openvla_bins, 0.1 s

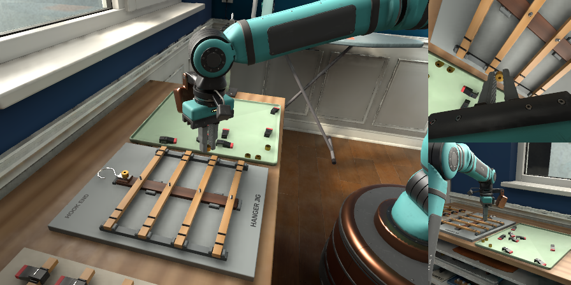R -16 7 686, -4 83 55, -83 28 -48, 14. Base. Camera 467, 4 -84 -55

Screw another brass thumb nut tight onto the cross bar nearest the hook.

118 131 123 129 117 120 0 128 128 128
